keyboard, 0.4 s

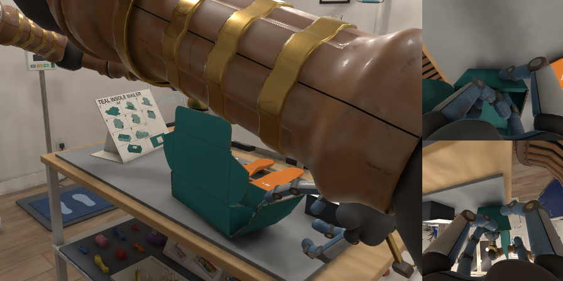R 205 365 654, -45 67 59, -80 -59 5, 79, tips 0 1 159, 38 0 175, 0 100 181, -46 0 180. L -35 438 1037, -3 100 -7, 22 7 97, 24, tips 0 32 164, -26 1 111, 1 -11 180, -11 1 180. Base. Camera 1308, 1 29 96, 100 -3 0

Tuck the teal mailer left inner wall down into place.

R> x12 thumb 0 -9 7 index -11 0 -3 middle 0 -17 2 ring 6 0 -1 L> x3
